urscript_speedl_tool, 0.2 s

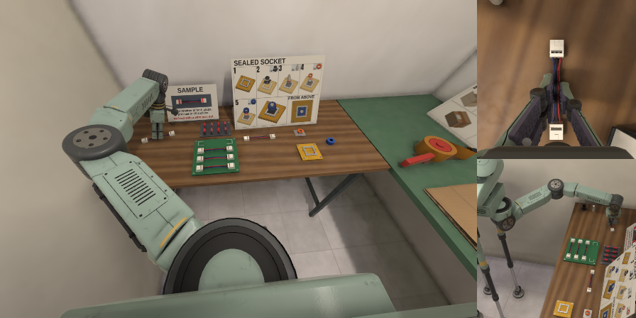R -379 520 544, -32 94 -13, -38 0 93, 8. Base. Camera 1324, 0 79 61, 100 0 0

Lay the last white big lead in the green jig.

speedl(in_tool([0.035, -0.001, -0.094, 0.00, 0.00, 0.00]), a=5)
rq_move(255)
set_base([0.000, 0.000, 0.00])
